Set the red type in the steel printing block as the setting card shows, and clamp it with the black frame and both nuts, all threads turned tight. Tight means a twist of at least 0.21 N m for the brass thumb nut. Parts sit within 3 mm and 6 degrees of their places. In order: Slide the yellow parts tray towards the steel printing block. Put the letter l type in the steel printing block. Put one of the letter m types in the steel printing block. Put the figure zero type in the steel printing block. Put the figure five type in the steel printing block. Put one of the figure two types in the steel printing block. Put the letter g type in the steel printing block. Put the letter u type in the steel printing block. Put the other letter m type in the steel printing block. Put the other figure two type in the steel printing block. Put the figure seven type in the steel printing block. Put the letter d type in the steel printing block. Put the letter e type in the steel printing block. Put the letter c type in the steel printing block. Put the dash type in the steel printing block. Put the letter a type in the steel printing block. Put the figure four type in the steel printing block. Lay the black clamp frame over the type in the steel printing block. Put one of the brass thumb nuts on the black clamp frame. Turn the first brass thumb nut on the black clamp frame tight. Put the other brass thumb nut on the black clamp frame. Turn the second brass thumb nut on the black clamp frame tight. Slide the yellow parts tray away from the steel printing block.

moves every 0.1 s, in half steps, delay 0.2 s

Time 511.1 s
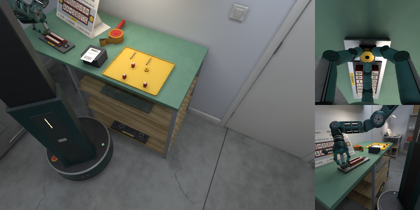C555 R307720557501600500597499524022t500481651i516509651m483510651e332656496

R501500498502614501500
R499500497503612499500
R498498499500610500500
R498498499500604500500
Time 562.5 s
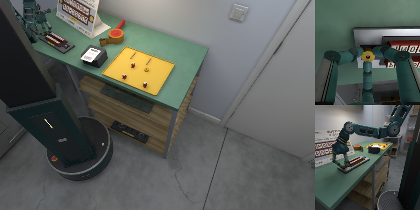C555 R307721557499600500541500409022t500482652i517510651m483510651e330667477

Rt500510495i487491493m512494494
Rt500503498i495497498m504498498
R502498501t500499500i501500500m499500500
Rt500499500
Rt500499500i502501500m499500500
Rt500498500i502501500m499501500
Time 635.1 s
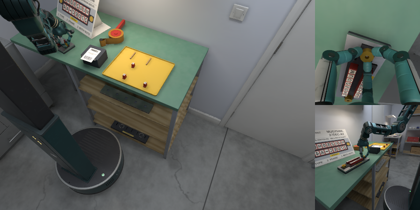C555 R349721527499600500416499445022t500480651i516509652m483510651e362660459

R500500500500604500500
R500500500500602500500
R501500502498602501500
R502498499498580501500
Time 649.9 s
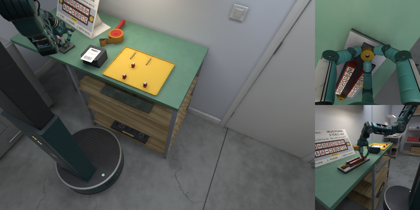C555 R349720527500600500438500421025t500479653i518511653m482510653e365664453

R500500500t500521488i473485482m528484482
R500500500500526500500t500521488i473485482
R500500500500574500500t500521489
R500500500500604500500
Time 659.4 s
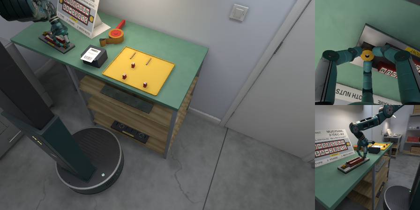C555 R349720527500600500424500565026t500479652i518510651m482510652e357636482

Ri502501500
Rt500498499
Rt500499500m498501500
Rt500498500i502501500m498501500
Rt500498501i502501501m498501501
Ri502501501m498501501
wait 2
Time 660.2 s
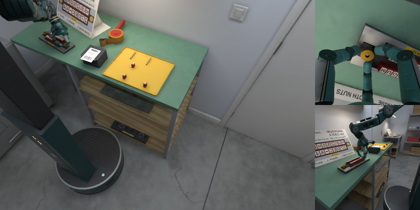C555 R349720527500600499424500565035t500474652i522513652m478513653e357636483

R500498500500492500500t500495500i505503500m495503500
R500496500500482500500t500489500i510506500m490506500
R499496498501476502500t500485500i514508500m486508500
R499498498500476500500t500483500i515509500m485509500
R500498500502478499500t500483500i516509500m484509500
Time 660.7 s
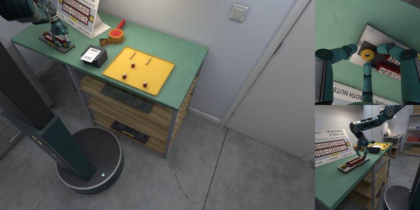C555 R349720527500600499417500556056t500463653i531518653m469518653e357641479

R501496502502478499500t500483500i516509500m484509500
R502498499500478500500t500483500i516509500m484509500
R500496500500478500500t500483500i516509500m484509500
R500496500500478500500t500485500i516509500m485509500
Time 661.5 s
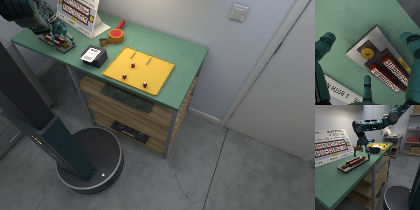C555 R349718527500600500403500523148t500418653i571541652m429541652e357648472

R500494500500464500500t500497499
R500492500500444500500t500499500
R500488500500426500500
R503472497501426502500
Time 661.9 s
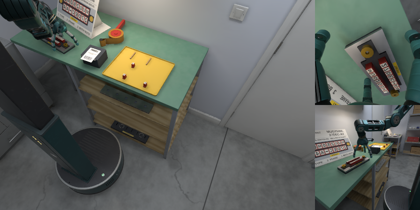C555 R349717528500600499400500494148t500415652i573542652m427542652e358653467

R511456491502436504500
R544446471499462507500
R579444450493488509500
R599452437490500508500
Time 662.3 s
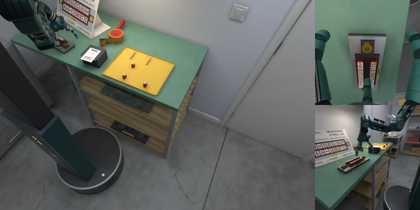C555 R353708525497600499413497451148t500416653i573542652m427542652e364662457

R603466431488504507500
R604476426487506505500
R603482425488508503500
R602488423490512502500
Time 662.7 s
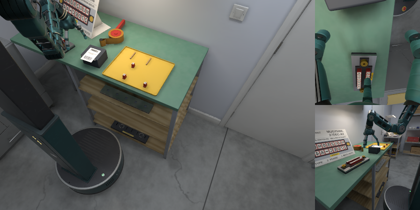C555 R375700510492599492413489452148t500416653i573542652m427542652e375668447

R601492421490512502500
R601496419490514502500
R600498417492514501500
R599498415493516499500
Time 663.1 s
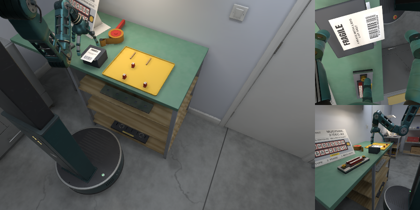C555 R400697490488598486409484462148t500416653i573542652m427542652e383671437

R596500414495516498500
R596502412498516494500
R593504411498518494500
R592506408500518494500
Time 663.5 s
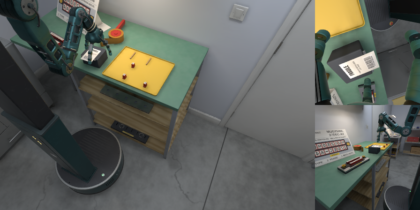C555 R419697474488598486405484471148t500416653i573542652m427542652e386673426

R590510408501518491500
R587514407502518488500
R586518406505516487500
R581530408512514486500
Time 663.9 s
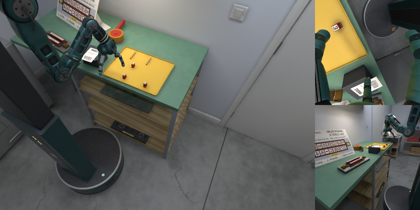C555 R441699451493599489402491485148t500416653i573542652m427542652e385674419

R570544414514512488500
R546554444511508491500
R520556474508504494500
R506538493
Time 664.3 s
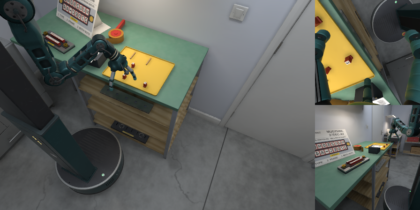C555 R454709437499600499400499491148t500416653i573542652m427542652e379674415

hold
hold
hold
hold
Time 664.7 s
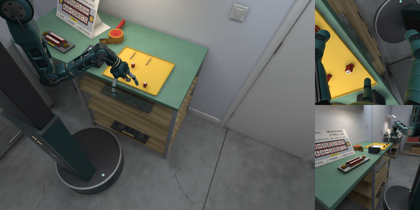C555 R454712436500600500400500492148t500416653i573542652m427542652e377674414

hold
hold
R500502500
hold
hold
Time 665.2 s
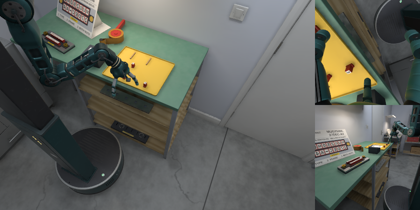C555 R454712436500600500400500492148t500416653i573542652m427542652e377674414

hold
R500522500
R500544500
R500548500
R500542500
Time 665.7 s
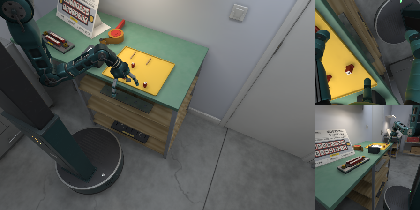C555 R454715436500600500400500492148t500416653i573542652m427542652e376674414

R500534500
R500526500
R503516507
R507510517
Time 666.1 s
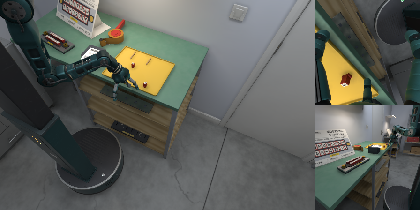C555 R454724436500600500400500492148t500416653i573542652m427542652e375674414

R511504521
R514500529
R521498541m499501500
R525500550
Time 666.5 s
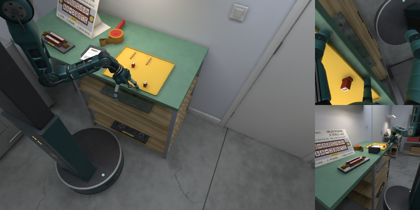C555 R456726440500600500400500492148t500416653i573542652m428541653e378674414

R529500559
R533498569t500499499m498501499
R534498572
R534498572
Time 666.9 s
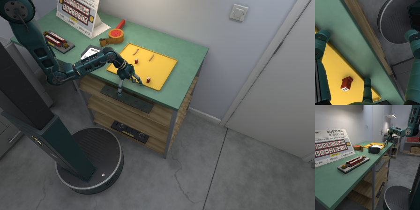C555 R461726451500600500400500492148t500416653i573542652m428542653e387674419

R534498572m498501499
R534498570
R532498567t500498499m498501499
R531500563
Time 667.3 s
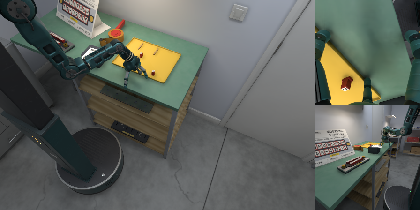C555 R469726467500600499400500492148t500416652i573542652m427542653e399671429

R527500554t500498500
R520498542
R512498523
Rm498501500
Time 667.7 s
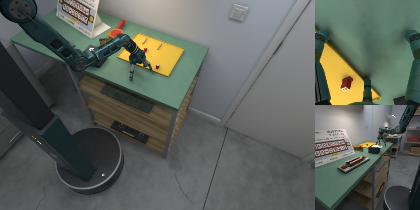C555 R475726479500600500400500492148t500415652i573542652m427542652e407667437

hold
R500500500
R500496500
R499474498t500501500
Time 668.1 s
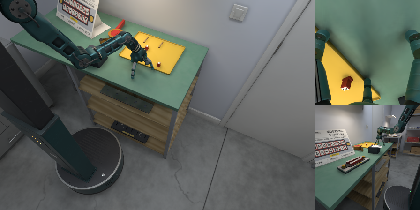C555 R476726481500600500400500492148t500415652i573542652m426543653e408667438

R495450493
R483436485m501500500
R473432477
R461434469
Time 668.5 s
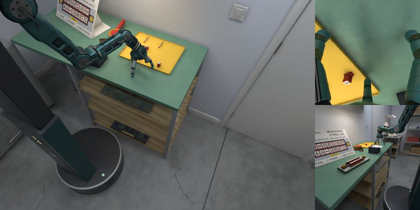C555 R475718480500600500400500492148t500416652i573542652m426543652e406668436

R457440464
R461450469
R468462476
R482480488
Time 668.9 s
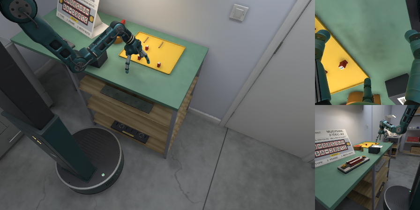C555 R467704474501600501400501492148t500416652i573542652m427542653e401670432

hold
hold
hold
hold
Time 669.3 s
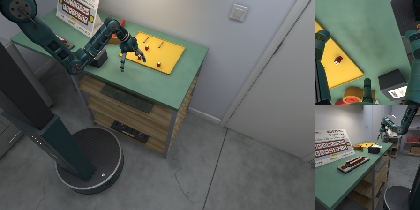C555 R464700471500600500400500492148t500416652i573542652m427542653e400670431

hold
hold
hold
hold
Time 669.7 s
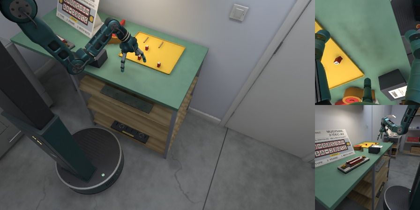C555 R464700471500600500400500492148t500416652i573542652m427542653e400670431

hold
hold
hold
hold
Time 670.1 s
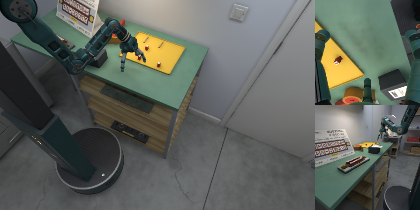C555 R464700471500600500400500492148t500416652i573542652m427542653e400670431

done
